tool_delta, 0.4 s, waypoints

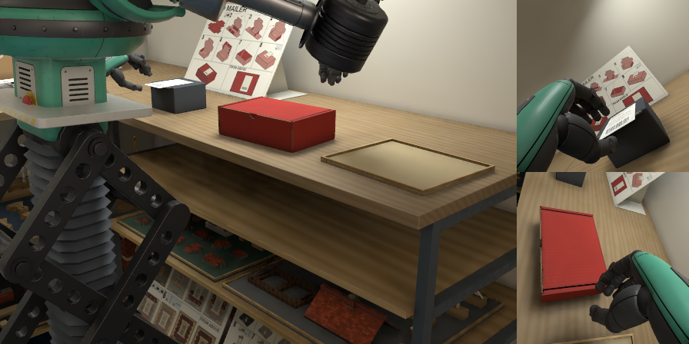R 147 226 1282, -16 98 -9, -21 5 98, 21, tips 15 29 124, 21 64 125, 4 65 125, -13 65 122, -27 68 109. L -317 288 1631, 59 61 53, -46 79 -40, 31, tips 15 -24 124, 21 -70 126, 4 -70 125, -13 -71 122, -27 -73 109. Base. Camera 1205, 0 32 95, 100 1 0

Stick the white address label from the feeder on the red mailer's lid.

R500500500500500500501t500500501i500500500m500500500r500501500l500500500 L500493541500501500501t500500500i500500499m500501500r500500500l500500500 B500500500
